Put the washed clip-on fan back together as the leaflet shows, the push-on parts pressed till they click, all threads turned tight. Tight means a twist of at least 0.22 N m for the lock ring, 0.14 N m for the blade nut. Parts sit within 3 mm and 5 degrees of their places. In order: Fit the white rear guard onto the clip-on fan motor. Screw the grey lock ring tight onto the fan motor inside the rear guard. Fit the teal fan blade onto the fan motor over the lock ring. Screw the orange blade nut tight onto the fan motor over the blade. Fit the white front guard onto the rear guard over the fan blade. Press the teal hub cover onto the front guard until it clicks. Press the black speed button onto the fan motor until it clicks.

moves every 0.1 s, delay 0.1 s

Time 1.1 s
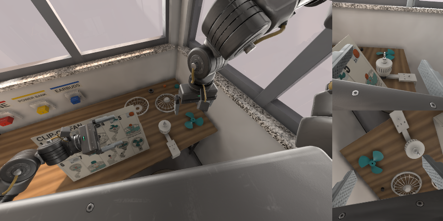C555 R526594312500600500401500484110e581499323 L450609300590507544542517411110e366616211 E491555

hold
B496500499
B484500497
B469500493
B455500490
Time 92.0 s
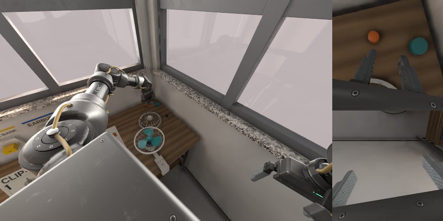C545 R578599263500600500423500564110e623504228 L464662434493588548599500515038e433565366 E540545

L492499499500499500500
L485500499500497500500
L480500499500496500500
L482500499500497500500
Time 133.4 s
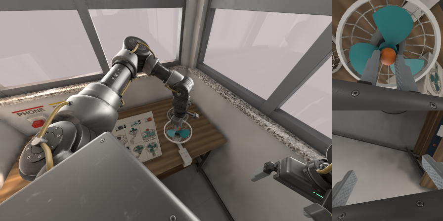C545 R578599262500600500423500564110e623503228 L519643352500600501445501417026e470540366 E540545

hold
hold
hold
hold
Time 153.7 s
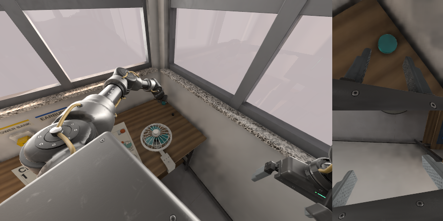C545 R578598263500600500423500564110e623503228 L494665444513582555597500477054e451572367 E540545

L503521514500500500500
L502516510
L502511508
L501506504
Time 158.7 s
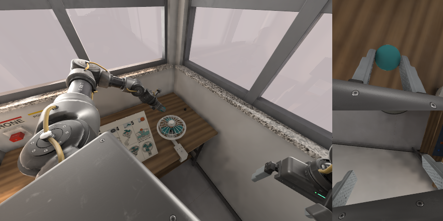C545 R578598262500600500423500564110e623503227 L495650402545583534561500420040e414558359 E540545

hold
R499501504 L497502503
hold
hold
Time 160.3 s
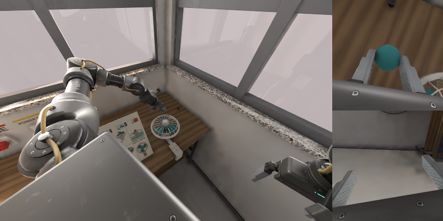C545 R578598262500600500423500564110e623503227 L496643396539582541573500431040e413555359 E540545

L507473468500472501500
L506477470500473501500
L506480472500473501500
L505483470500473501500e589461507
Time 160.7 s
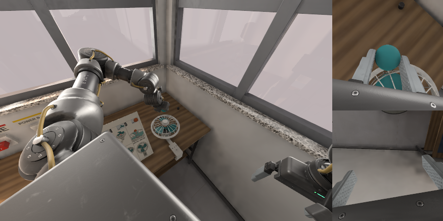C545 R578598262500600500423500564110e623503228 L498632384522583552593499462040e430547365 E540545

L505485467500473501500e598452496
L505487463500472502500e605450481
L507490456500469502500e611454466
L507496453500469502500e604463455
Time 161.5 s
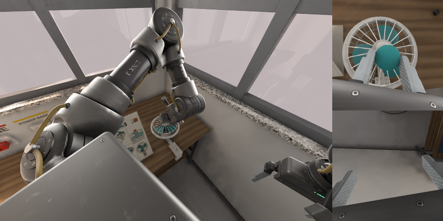C545 R578599263500600500423500564110e623503228 L502626354481582553594500534040e499521349 E540545

L500504495e508500494
L500501498500499500500e503500498
hold
hold
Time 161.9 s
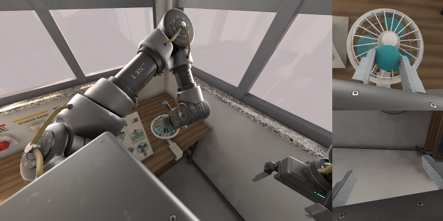C545 R578598262500600500423500564110e623503228 L503628350478583552592500539040e505521346 E540545

L497500507
L494501514
L491504520
L490508522
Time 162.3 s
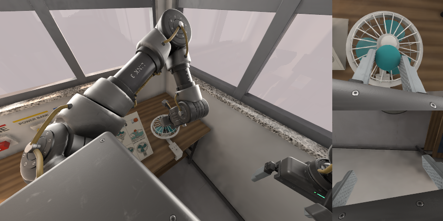C545 R578598262500600500423500564110e623503228 L502628353478583552592500539040e502522348 E540545

L493510516
L497511507
L500510500
L501508499
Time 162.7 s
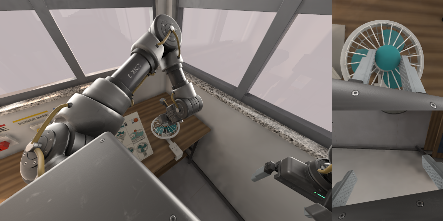C545 R578598262500600500423500564110e624503227 L499632359478583552592500539040e497525352 E540545

hold
L500502500
hold
hold
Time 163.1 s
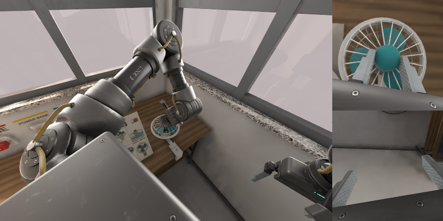C545 R578598262500600500423500564110e623503228 L499634359478583552592500539040e498528353 E540545

hold
L500501499
hold
L500502500
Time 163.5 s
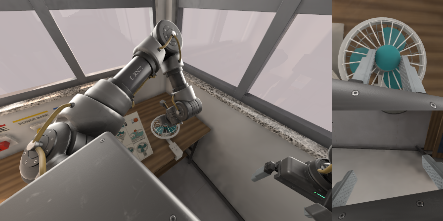C545 R578598262500600500423500564110e623503228 L499634359478583552592500539040e498528353 E540545

hold
L500504499
L500506499
L500509499
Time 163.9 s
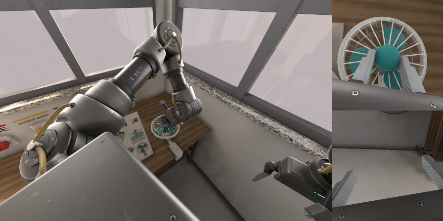C545 R578598262500600500423500564110e623503228 L499635359478582552592500539040e499528353 E540545

L500512500
L500515500
L500517499
L500518499
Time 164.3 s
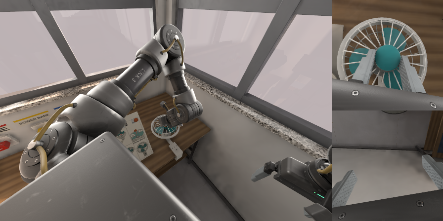C545 R578599263500600500423500564110e623503229 L500635360477581554592500539040e500530353 E540545

hold
hold
L500514500
hold
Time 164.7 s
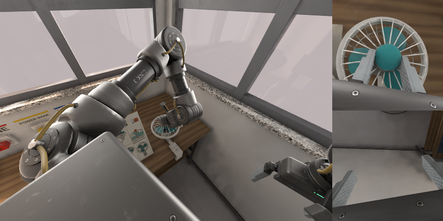C545 R578599263500600500423500564110e623503229 L500636360477580555592500539040e501531353 E540545

L500512500
L500508500
L500504500
L500500500
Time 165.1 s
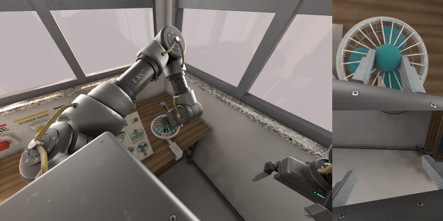C545 R578598263500600500423500564110e623503228 L500636359477581554592500539040e501531353 E540545

L500498500
hold
hold
L500498500500500500514
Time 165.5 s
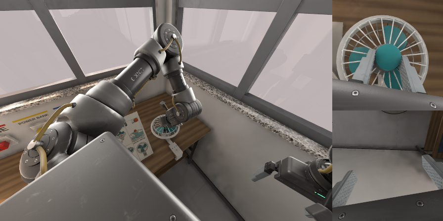C545 R578598262500600500423500564110e623503227 L499636359478583552592500539040e499530353 E540545

hold
hold
hold
L500500499
hold
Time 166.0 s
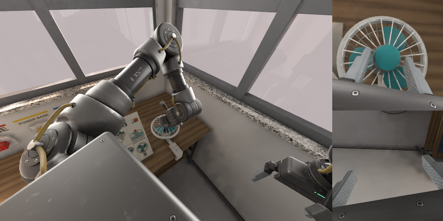C545 R578598262500600500423500564110e623503228 L500635359478583552592500539054e498529353 E540545

hold
L500493500
L500486500
L501478502500501500500e491476496
L502474505499503500500
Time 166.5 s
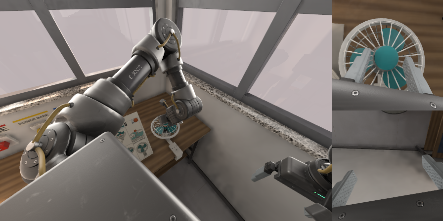C545 R578598262500600500423500564110e623503228 L500632359478583552592500539054e497527353 E540545

L506479515499505500500
L510489527499508500500
L515504539499512499500
L518515547498515499480
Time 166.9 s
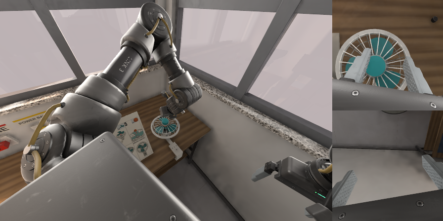C545 R578598263500600500423500564110e623503228 L503624367483583553595500530054e489519354 E540545

L519523550498518499500e458536527
L519526550498519499500e450549529
L517529548498520499500e452553524
L517530548498521499500e457552517
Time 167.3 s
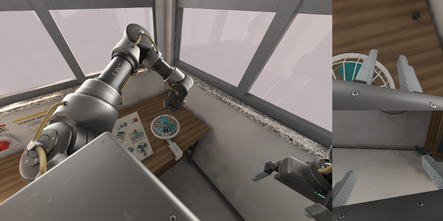C545 R578598262500600500423500564110e623503228 L511634386496585552600500506034e473531363 E540545

L518531547499521500500e465551511
L518532546499520500500
L518532545499519499500
L518531544499518499500
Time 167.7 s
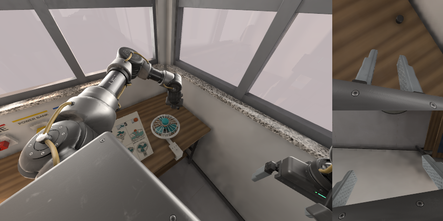C545 R578598262500600500423500564110e623503227 L518646405510587549598501479034e461550368 E540545

L516529540499516499500
L515525534499513499500e512526498
L510519525499509500500e512525498
L507513515500505500500e510517498
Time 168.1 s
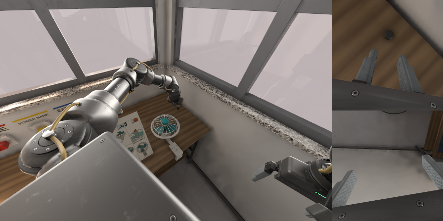C545 R578598262500600500423500564110e623503227 L524657421519588544591500459034e463560368 E540545

L504507506
L502502501
hold
hold
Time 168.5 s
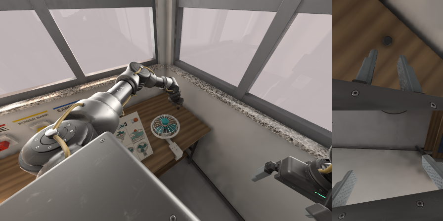C545 R578598262500600500423500564110e623503227 L525660424520588544590500457034e466564367 E540545

hold
hold
L502506503
L503513507
L506523512
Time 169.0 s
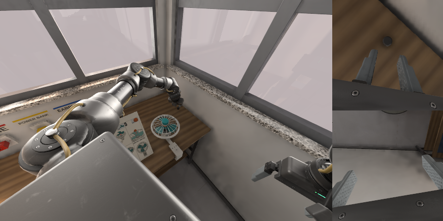C545 R578598262500600500423500564110e623503228 L526661425520588544590500457034e466565367 E540545

L507529516499500500500
L507528515
L505522512
L504516509
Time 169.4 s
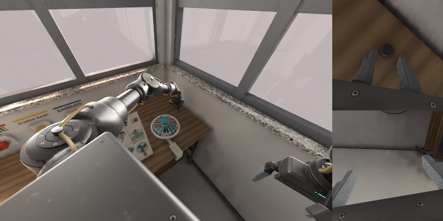C545 R578598262500600500423500564110e623503227 L528672430520588542590500457034e476575364 E540545

L503512506
L502506503
L500503501
hold
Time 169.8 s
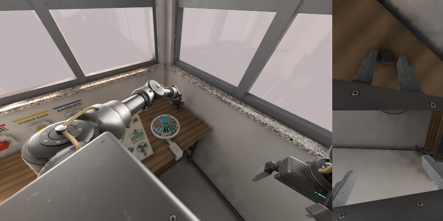C545 R578598262500600500423500564110e623503227 L529676433520588543590500457034e482582360 E540545

hold
hold
L500499500500500499466
hold
L500500500500500500500
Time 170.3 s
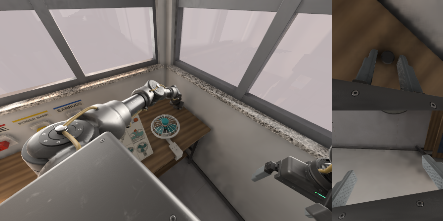C545 R578598262500600500423500564110e623503227 L529676433521588543590500457034e482583360 E540545

hold
hold
hold
hold
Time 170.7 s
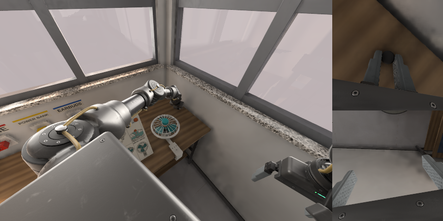C545 R578598262500600500423500564110e623503228 L529676433521588543590500457020e482583360 E540545

hold
L500493500
L500484498
L499471491500499500500
L498463480500498500500
L496457470500498500500
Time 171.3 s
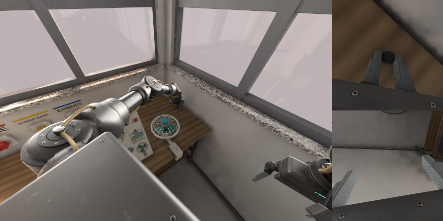C545 R578598262500600500423500564110e623503227 L529670431520588543590500457020e477576363 E540545

L495457462500497500500e468458510
L495460456499497500500
L496463453499497500500
L495468450499496501500
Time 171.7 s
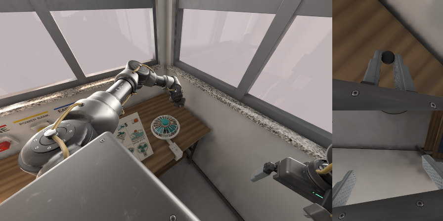C545 R578600263500600500423500564110e624504228 L527655417519588544592500461020e464561368 E540545

L495469449500496501500
L495472447500496501500e498479499
L494475446500496500500e505480499
L494479444499495500500e512482498
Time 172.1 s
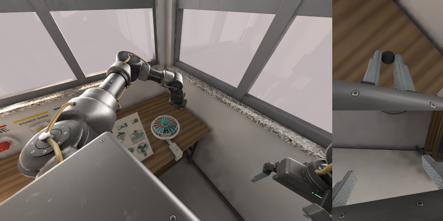C545 R578599262500600500423500564110e623504228 L525642396517588545594500465020e459552368 E540545

L495482443499495501500e522479496
L495487442499496501500e535473492
L494490441500496501500e546465487
L494493439500495501500e559463480
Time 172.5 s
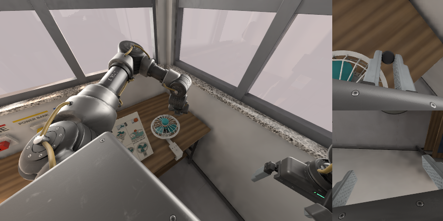C545 R578598262500600500423500564110e623503228 L523633374515588546596499471020e467542367 E540545

L493497440500495501500e567469473
L493503440499496501500e574475464
L493508441499496501500e579486456
L494516443500496501500e586498445
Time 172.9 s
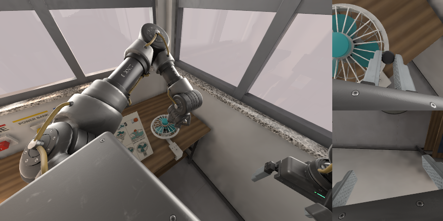C545 R578598262500600500423500564110e623503228 L520632350512588547597499476020e492529357 E540545

L494523448500497501500e580515442
L496528459500498501500
L497532474500498500500
L498539488
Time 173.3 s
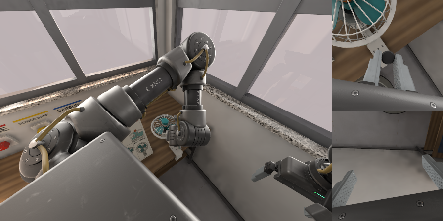C545 R578598263500600500423500564110e623503228 L517640329510588547598500480020e522534335 E540545

L498544497
L499545501
L500543500
L501532499
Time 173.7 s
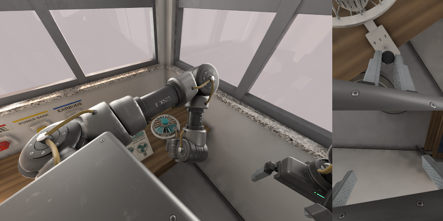C545 R578598262500600500423500564110e623503227 L517657326509588547598500482020e528553332 E540545

L500521499
L500509500
hold
hold
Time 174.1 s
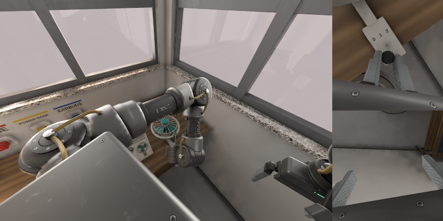C545 R578598262500600500423500564110e623503228 L517667326509588547598499482020e526563334 E540545

hold
L500500504
L501501509
L501504514
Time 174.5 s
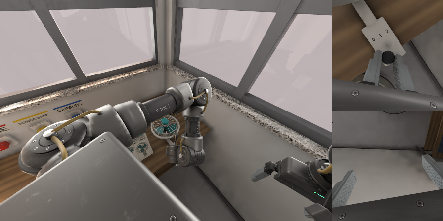C545 R578598262500600500423500564110e623503228 L517667327509588547598500481020e526563334 E540545

L502506516
L501507511499500501500
L501506505
L500504500500500500500
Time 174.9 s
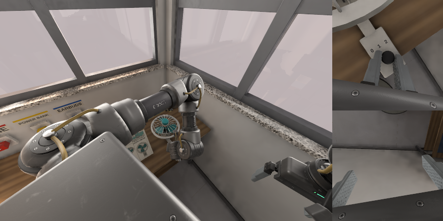C545 R578598262500600500423500564110e623503227 L518669332509588547598500482020e521563340 E540545

Le498505502
hold
hold
hold
